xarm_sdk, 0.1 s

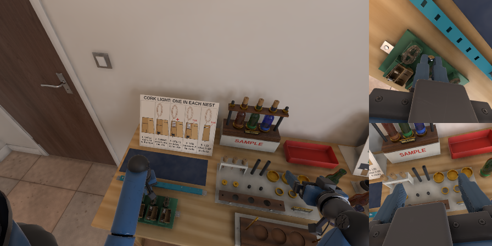R 452 -328 303, 82 0 -57, 0 -100 0, 94. L 412 239 60, 1 0 -100, 53 -85 1, 11. Base. Camera 109 14 866, 67 12 -73, 18 -98 0
right.set_servo_cartesian([452.5, -328.1, 303.1, -179.9, -55.0, -0.1])
right.set_gripper_position(850)
left.set_servo_cartesian([412.2, 238.6, 60.4, 179.7, -0.3, 31.7])
left.set_gripper_position(97)
base.move(0.0, 0.0, 0.0)

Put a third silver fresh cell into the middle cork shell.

right.set_servo_cartesian([452.3, -328.2, 303.2, -179.9, -55.0, -0.1])
left.set_servo_cartesian([390.8, 218.3, 61.1, 179.8, 0.2, 10.7])
left.set_gripper_position(80)
base.move(0.1, 0.0, 0.0)
